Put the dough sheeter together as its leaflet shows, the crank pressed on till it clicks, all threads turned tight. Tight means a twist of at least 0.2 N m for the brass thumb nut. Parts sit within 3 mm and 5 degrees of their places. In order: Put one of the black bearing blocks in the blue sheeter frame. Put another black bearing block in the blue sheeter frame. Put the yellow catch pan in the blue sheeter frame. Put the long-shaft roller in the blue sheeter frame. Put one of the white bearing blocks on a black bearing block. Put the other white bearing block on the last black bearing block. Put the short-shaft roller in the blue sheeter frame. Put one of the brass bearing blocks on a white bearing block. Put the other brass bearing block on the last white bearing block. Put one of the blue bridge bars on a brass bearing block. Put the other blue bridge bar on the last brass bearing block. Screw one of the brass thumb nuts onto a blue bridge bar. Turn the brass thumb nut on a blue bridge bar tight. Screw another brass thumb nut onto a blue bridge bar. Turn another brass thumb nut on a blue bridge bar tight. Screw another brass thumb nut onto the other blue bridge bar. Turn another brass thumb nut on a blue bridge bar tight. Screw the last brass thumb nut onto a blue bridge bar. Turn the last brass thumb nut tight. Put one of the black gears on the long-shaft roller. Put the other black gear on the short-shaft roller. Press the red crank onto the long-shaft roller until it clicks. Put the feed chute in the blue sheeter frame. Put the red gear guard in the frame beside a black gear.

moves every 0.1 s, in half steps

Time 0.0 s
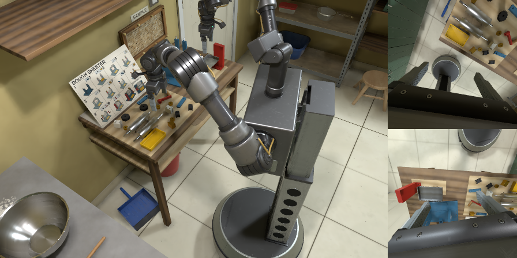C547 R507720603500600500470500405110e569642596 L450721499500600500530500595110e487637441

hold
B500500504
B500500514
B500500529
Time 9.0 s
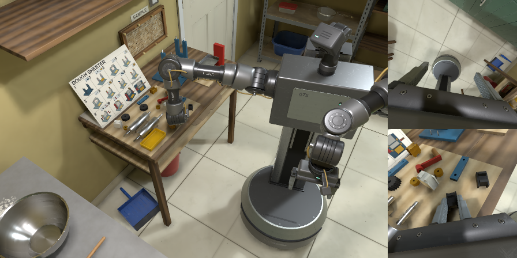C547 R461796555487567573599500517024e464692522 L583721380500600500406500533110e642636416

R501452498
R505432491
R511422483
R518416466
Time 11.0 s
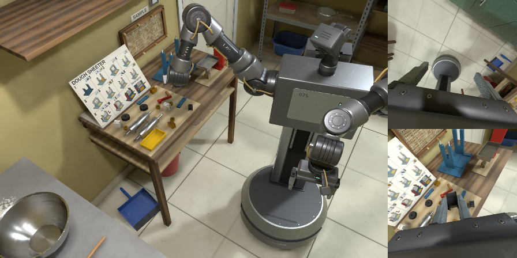C547 R462737556487567573599500517024e494637522 L583721380500600500406500533110e642637416

B475500484
B462501476
R504500514 L502492514 B452501468
B444502464
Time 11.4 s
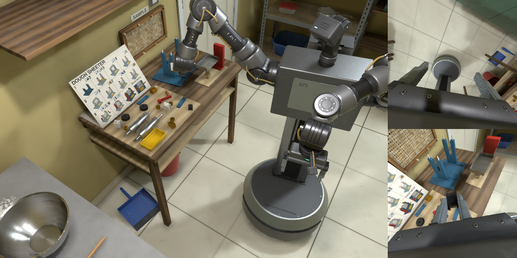C547 R472737585493567574600500509024e501637545 L580721401500600500408500540110e641637430

B439502462
R502498501 B438502462
B440502463
B443502465
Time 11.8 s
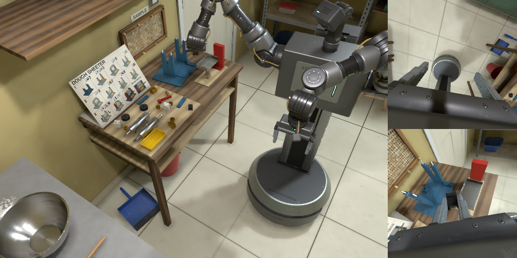C547 R493737627502567574600500498024e517637584 L578721432500600500414500551110e642637453

B450502469
B460501476
B471501484
R496498489 B485501492
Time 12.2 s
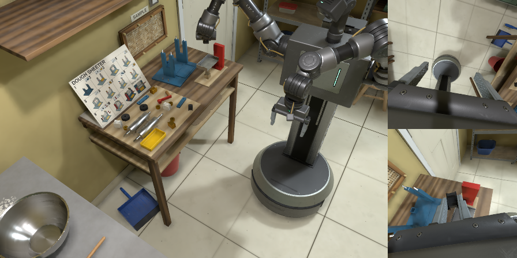C547 R508737652506567574600500491024e530637609 L579720451500600499417500556110e645637469

L498504490
L498506490
hold
hold
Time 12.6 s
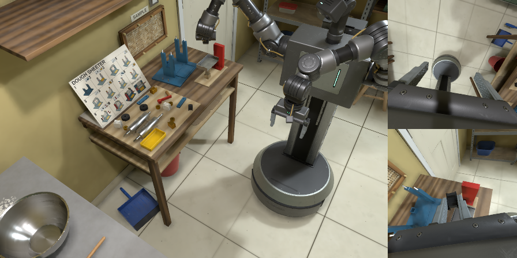C547 R507737650507567574600500491024e531637610 L579721449500600500417500556110e645637469

R505500504
hold
hold
hold
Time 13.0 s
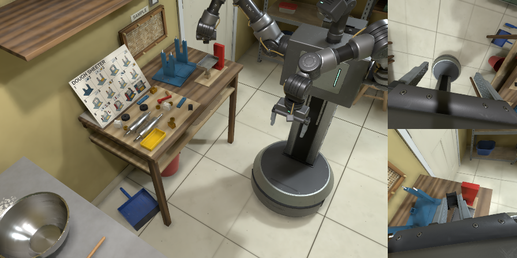C547 R507737650507567574600500491024e531637610 L579721450500600500417500556110e645637469

B500500500 E492498
E469494
E436487
E404480
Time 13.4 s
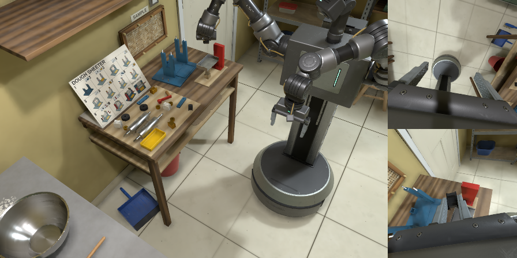C547 R507737651507567574600500491024e531637610 L579721450500600500417500556110e645637469

E380475
E372474
E379475
E402480
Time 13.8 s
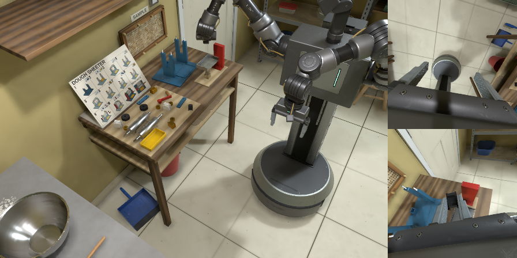C547 R507737651507567574600500491024e531637610 L579721450500600500417500556110e645637469

E437487
hold
hold
hold
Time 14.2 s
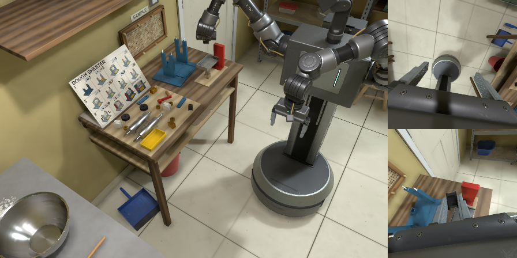C547 R507737650507567574600500491024e531637610 L579721450500600500417500556110e645637469

hold
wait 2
R473502499500486500500
R442506498500468500500
R411510498500452500500
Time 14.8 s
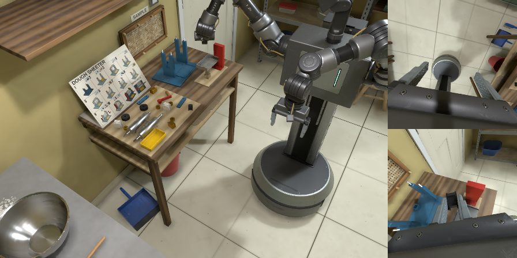C547 R502737650499567574600500501024e530638611 L579721450500600500417500556110e645637469

R390514496500440500500e496526548
R380516494500434500500e501532564
R379516492501432502500
R380514490501434502500
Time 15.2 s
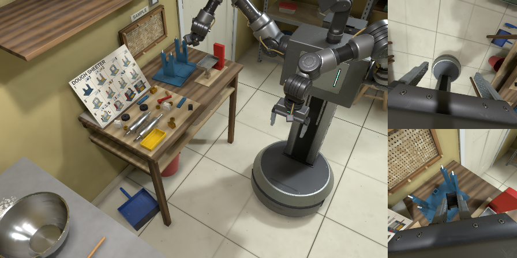C547 R478741649468567566590499544024e529643621 L579721450500600500417500556110e645637469

R380512488501432502500
R383514486498434501500
R390512487498438501500
R413508490501448502500
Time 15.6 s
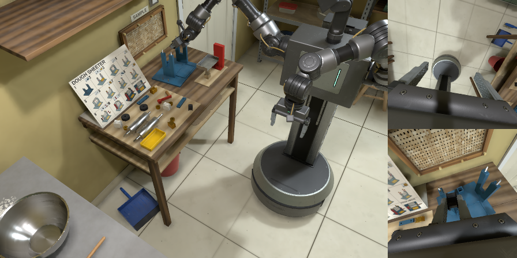C547 R453744647442568545561499580024e532651634 L579721450500600500417500556110e645637469

R439504493502462504500
R469502495499478503500
R489500496
R499498498
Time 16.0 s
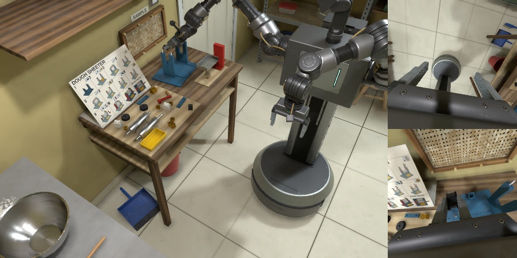C547 R445744646434567534545500589024e534654639 L579721450500600500417500556110e645637469

hold
hold
R499524498
R500544496
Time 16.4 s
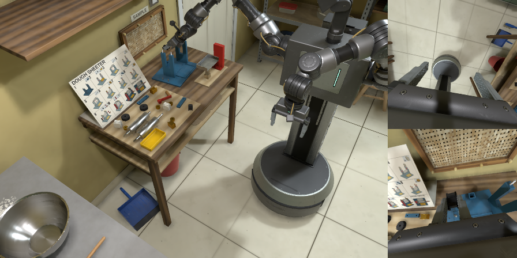C547 R445746645434567533545500589024e533655639 L579721450500600500417500556110e645637469

R500544496
R499532498
R500526500
R502528499
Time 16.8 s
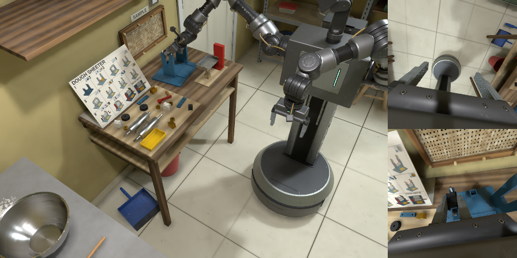C547 R445754645434567534545500589024e529660639 L579721450500600500417500556110e645637469

R502542499
R500564500
R500572500
R502570499
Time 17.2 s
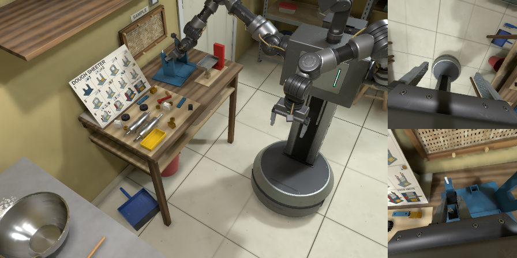C547 R445765645434567533545500589024e525667640 L579721450500600500417500556110e645637469

R502558499
R502552499
R500540500
R500528500
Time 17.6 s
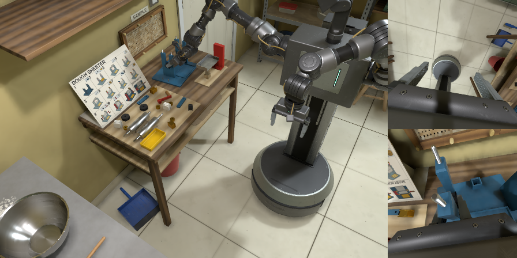C547 R445777645434567533545500589024e520675640 L579721450500600500417500556110e645637469

R502512499
R502502499
hold
hold
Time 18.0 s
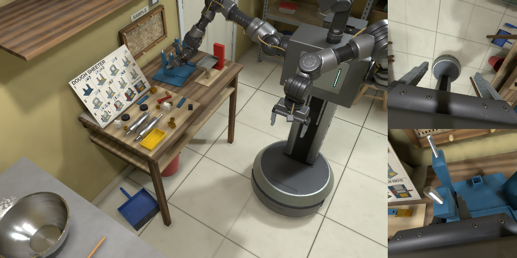C547 R445778645433567534545500589024e520676640 L579721450500600500417500556110e645637469

R500502500499502498513
hold
R500502500500500500500
hold
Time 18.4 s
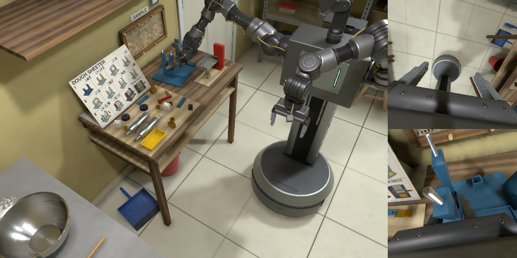C547 R445779645434567534546500589037e520676640 L579721450500600500417500556110e645637469

R505496497
R522486490
R543474478
R562452467
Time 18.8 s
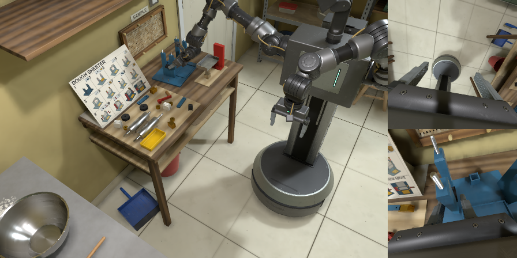C547 R451775642434567534546500589037e521673640 L579721450500600500417500556110e645637469

R570430461
R552404469
R524384480500498500504
R509376481500494500500
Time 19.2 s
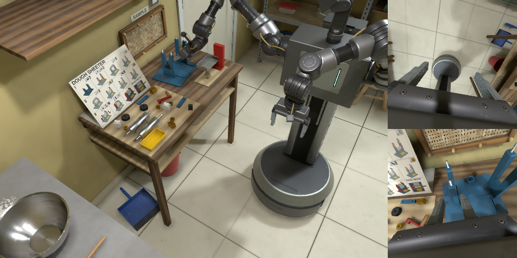C547 R460754636433567533545500590040e531657639 L579721450500600500417500556110e645637469

R505380473499488498500
R509398449498468496500
R514422425498450496500e585476540
R517456415498438496500e573518565
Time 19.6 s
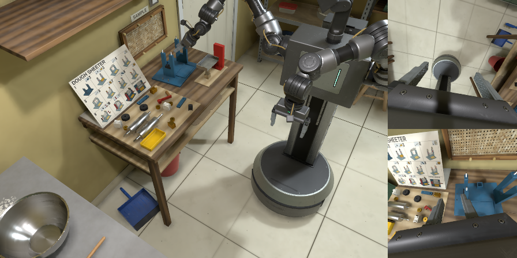C547 R462734624428568514520500598041e548645642 L580721450500600500417500556110e645637469

R517488413500434496500e551540567
R516516415500434496500
R518536416500432496500
R518548421500434496500
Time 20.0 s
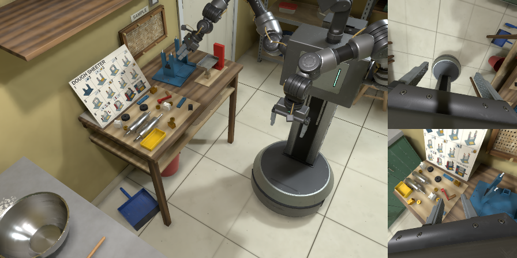C547 R466738607432571481472499596041e555654654 L579721450500600500417500556110e645637469

R521556422500432496500
R523564425500434496500
R523570427502432495500
R523574432503434496500e443542491
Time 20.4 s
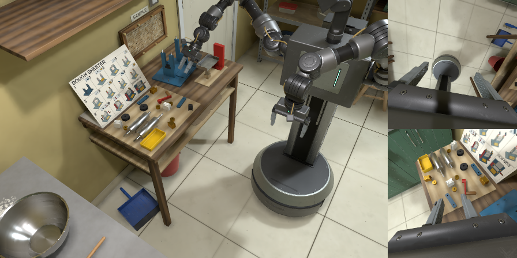C547 R471752591451573453431500572041e549667658 L579721450500600500417500556110e645637469

R524578434503434496500e433538480
R525580435503434496500
R528582436503434496500
R526582442504436498500
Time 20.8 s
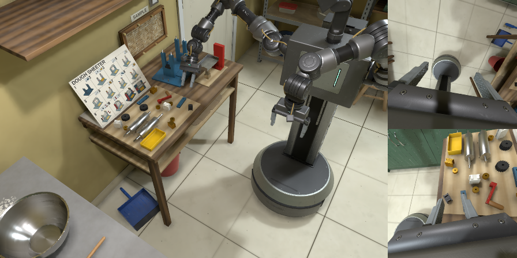C547 R476769578479575437405500532041e534676653 L579721450500600500417500556110e645637469

R525580449504440500500
R520564458504452500500
R513542472502468499500
R508522485502482499500
